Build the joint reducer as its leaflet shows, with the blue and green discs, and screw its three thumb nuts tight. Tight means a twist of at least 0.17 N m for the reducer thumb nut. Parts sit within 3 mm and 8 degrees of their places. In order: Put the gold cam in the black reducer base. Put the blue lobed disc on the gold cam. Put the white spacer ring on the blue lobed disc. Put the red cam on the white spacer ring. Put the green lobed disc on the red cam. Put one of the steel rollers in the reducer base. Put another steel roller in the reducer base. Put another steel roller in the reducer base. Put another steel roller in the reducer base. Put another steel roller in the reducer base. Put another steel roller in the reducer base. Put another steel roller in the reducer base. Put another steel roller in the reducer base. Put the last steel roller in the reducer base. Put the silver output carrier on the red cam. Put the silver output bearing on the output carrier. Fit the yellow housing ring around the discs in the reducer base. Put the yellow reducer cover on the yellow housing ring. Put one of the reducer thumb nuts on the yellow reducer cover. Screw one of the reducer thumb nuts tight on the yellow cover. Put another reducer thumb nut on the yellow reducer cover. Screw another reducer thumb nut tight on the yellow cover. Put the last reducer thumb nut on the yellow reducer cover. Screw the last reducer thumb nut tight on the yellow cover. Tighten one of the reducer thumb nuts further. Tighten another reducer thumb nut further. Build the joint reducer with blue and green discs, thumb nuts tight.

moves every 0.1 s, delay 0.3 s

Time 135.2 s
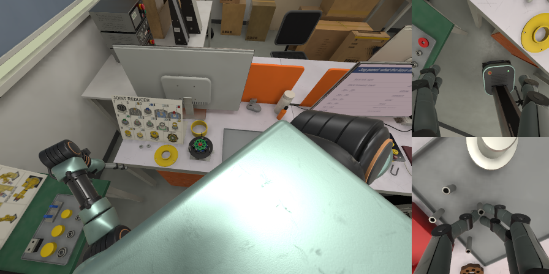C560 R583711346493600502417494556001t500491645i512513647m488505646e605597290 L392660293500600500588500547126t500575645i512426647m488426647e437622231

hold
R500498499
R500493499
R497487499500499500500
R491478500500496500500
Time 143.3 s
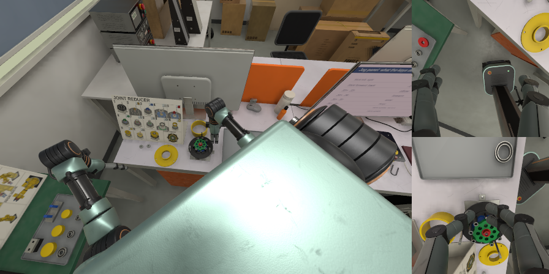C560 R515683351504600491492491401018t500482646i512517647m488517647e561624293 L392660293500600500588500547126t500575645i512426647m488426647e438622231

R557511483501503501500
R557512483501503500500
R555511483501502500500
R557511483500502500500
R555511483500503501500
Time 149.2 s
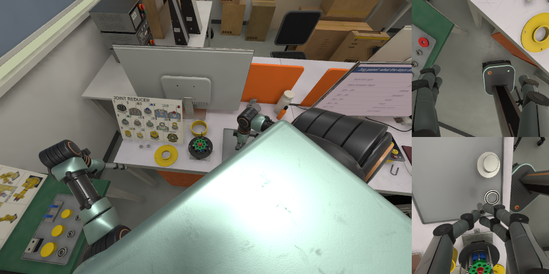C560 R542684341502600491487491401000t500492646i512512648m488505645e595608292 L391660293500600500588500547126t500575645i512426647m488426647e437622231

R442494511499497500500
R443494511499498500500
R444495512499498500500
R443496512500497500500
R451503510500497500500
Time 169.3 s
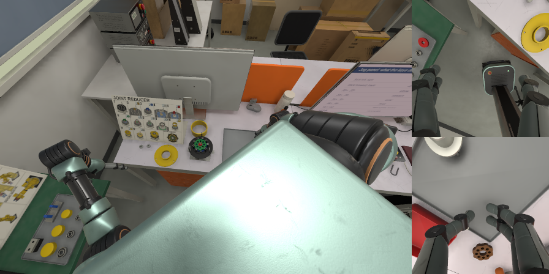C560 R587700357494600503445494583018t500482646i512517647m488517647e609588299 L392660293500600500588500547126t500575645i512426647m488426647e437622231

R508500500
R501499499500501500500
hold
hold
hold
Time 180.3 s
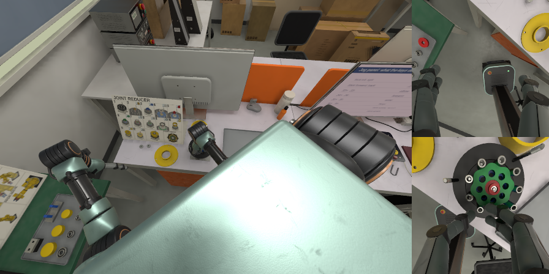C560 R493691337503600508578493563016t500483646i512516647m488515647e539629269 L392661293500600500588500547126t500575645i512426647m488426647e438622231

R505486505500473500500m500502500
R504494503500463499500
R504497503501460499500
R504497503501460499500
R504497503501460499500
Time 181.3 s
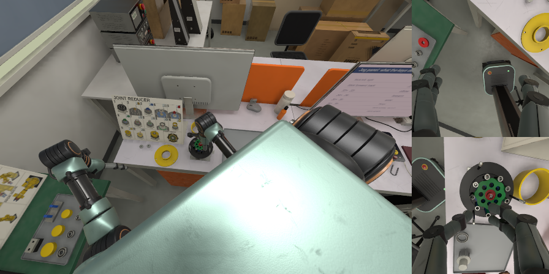C560 R497681342495599509484490598026t500478646i512521647m488521647e548629274 L392660293500600500588500547126t500575645i512426647m488426647e438622231

R504500504501459500500
R504501504501459499500
R504501504501460499500
R504504504500464499500
R505509506500471499500
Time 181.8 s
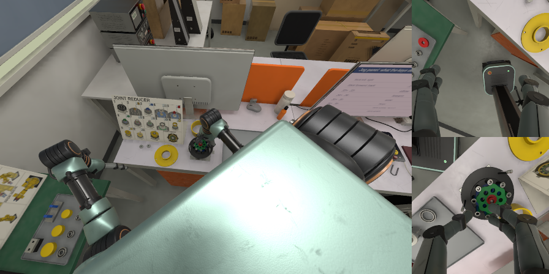C560 R499681345491599506420489559026t500478646i512521647m488521647e554628279 L392660293500600500588500547126t500575645i512426647m488426647e438622231

R504512505501481500500
R503513503
R502512500500498500500
R501509499
R500507499
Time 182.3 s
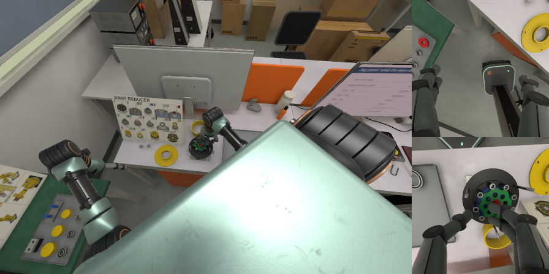C560 R501686348490599501401490511026t500478646i512521647m488521647e556627284 L392660293500600500588500547126t500575645i512426647m488426647e438622231

R500507499
R500505499
hold
hold
R501499499
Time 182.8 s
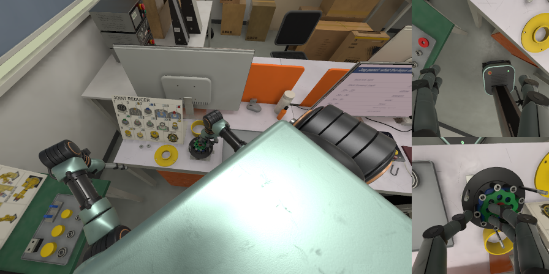C560 R501691348490600501401490510026t500478646i512521647m488521647e555627284 L392660293500600500588500547126t500575645i512426647m488426647e438622231

hold
R500500499
R499500499
R498499500
R497499500
R497500499
R498500499
R499500499
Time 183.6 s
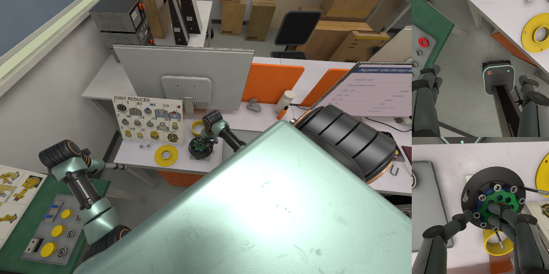C560 R501691348490600501401490510026t500478646i512521647m488521647e555627284 L392660293500600500588500547126t500575645i512426647m488426647e438622231

hold
hold
Rt500500499
hold
hold
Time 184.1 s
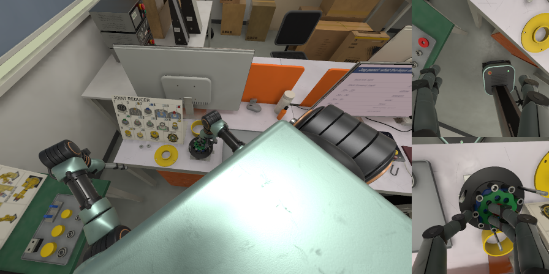C560 R500692348490600501401490510026t500478646i512521647m488521647e553627284 L392660293500600500588500547126t500575645i512426647m488426647e438622231

hold
R499499499
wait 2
Rt500501500
hold
R500498499
R503496498
R506494498t500502500
R505491498t500501500
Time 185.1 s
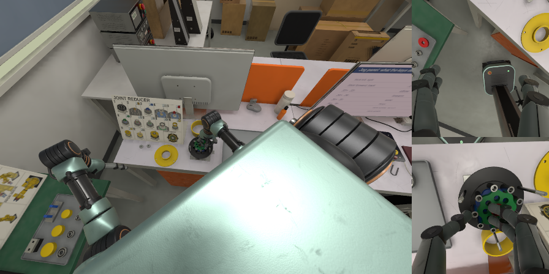C560 R500692348490600501401490510027t500477645i512521647m488521647e553627284 L392660293500600500588500547126t500575645i512426647m488426647e438622231

R502489498
R501492499
hold
hold
hold
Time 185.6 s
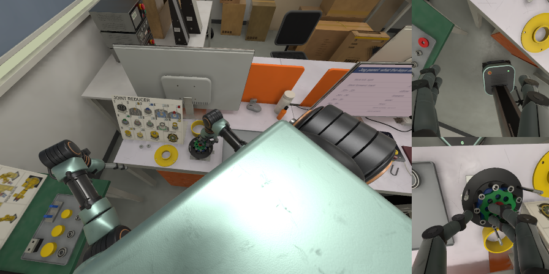C560 R501688348490599501401490510026t500478645i512521647m488521647e555627284 L392660293500600500588500547126t500575645i512426647m488426647e438622231

R501493499
R503487497t500496500i500504499m500504500
R513482492500502500500t500489500i500510499m500510500
R525481485500503499500t500490500
R538492477500504498500
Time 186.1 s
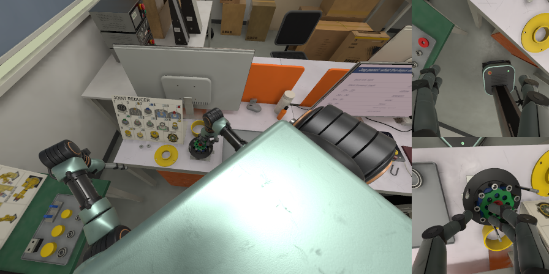C560 R502686348490600501401490510026t500478645i512521647m488521647e556627284 L392660293500600500588500547126t500575645i512426647m488426647e438622231

R546506472499505498500
R549514471499506499500
R550516471500506499500
R550517470500506498500
R549517470499505498500
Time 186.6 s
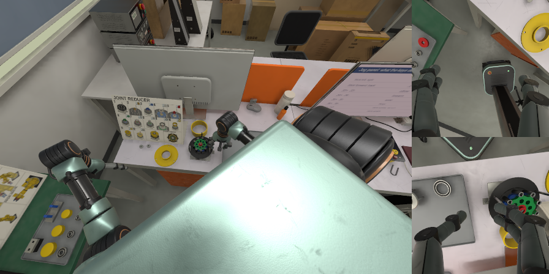C560 R519683337493600501402493518046t500468645i512531646m488531647e575622280 L392660293500600500588500547126t500575645i512426647m488426647e438622231

R549517470499505498500
R548516471499505498500
R543514474500505498500
R535511479500504499500
R525508484500503499500
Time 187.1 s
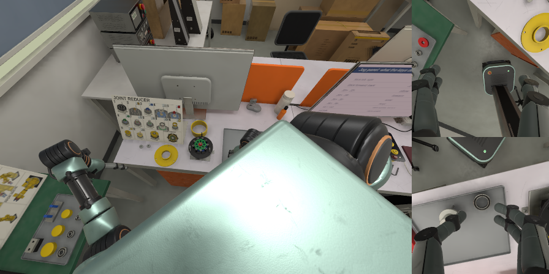C560 R546693322496600501404496528046t500468645i512531646m488531647e602604274 L392660293500600500588500547126t500575645i512426647m488426647e437622231

R514504490
R506501495
hold
hold
R502499504
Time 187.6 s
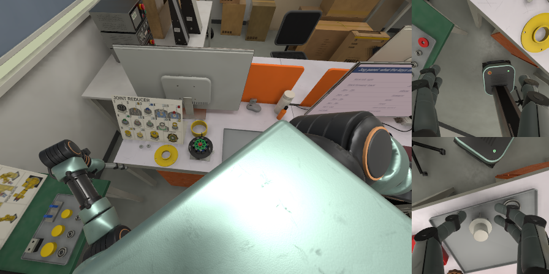C560 R561698313498600501406498533046t500468645i512531646m488531647e612591273 L391660293500600500588500547126t500575645i512426647m488426647e437622231

R504500510
R506500517
R508500522
R510501526
R509503525
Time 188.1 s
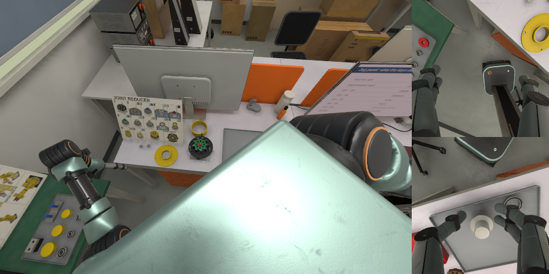C560 R562698316498600501406498533046t500468645i512531646m488531647e612591275 L391660293500600500588500547126t500575645i512426647m488426647e437622232

R506509517500499500500
R504516508
R501515502
R500509499
R500503499
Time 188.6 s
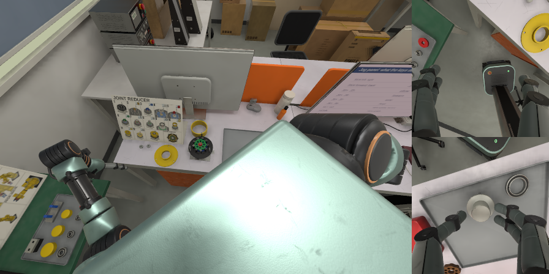C560 R566701328498600500405498532046t500468645i512531646m488531647e611592283 L392660293500600500588500547126t500575645i512426647m488426647e437622231

hold
hold
Rt500504500i500496500m500496500
Rt500505500m500495500
R500500498t500505500i500496500m500495500
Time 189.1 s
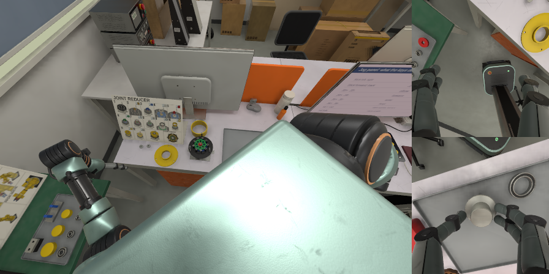C560 R567705329498600501405498532046t500468645i512531646m488531647e607597281 L392660293500600500588500547126t500575645i512426647m488426647e437622231

Rt500505500i500496500m500495500
R500499499t500505500i500496500m500495500
Rt500505500i500496500m500495500
Rt500505500i500496500m500495500
Rt500499500i500496500m500499500
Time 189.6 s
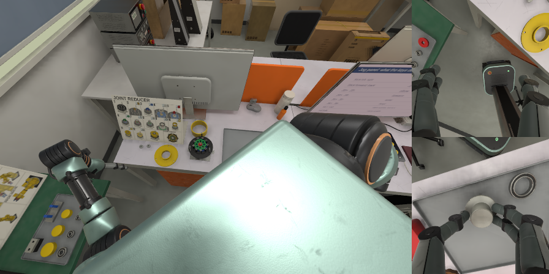C560 R567705329498600501405498532034t500474645i512526646m488525647e607597280 L392660293500600500588500547126t500575645i512426647m488426647e437622231

Rt500503499i500498500m500497499
Rt500509497i500495499m500493498
Rt500516494i500491497m500489496
Rt500516494i500490496m500489496
Rt500515495i500489497m500488496
Ri500489497
hold
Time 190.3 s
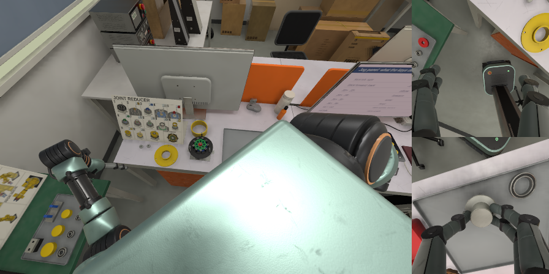C560 R567705329498600501405498532027t500478645i512523646m488522647e607597280 L392660293500600500588500547126t500575645i512426647m488426647e437622231

hold
R499493499
R497485500
R491475502
R482467504500499500500
R468464507500497500500
R457467510500496500500
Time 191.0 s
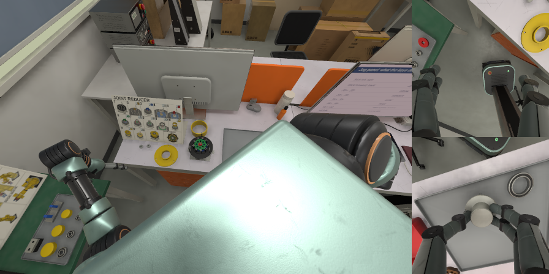C560 R566703329498600501405498532026t500478645i512523646m488521646e609595282 L392660293500600500588500547126t500575645i512426647m488426647e437622231

R449470513500496500500
R448474513500496500500
R447475514500495500500
R448475514500495500500
R447475514500496500500
